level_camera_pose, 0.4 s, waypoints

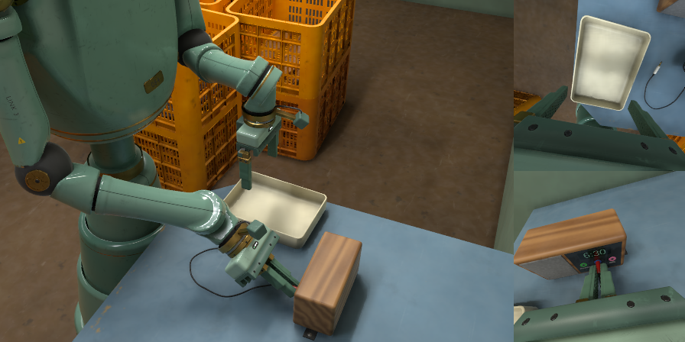R 55 851 688, 74 58 -34, -41 -1 -91, 7. L -2 774 946, 0 100 0, -46 0 -89, 110. Camera 892, -1 64 77, 100 1 0
R514713422574558466459499409007 L499694487500600500454500411110

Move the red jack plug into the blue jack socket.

R514713422574558466459499409024 L500694487
